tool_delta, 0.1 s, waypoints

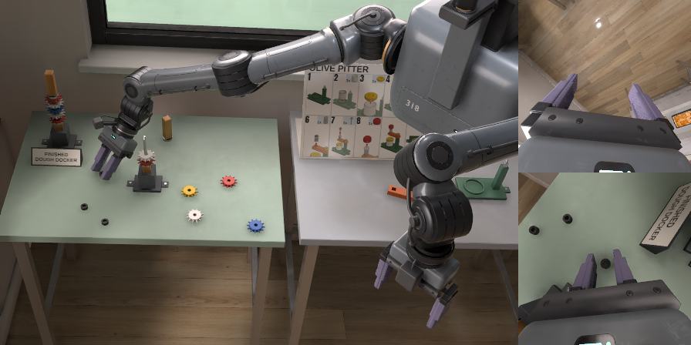R -338 1372 1308, -45 77 -45, -70 0 71, 33. L 307 930 632, 0 100 0, 72 0 -69, 94. Base. Camera 1390, 5 72 70, 100 -7 0

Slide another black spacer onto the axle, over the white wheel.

R501500500499500500481 B500500500
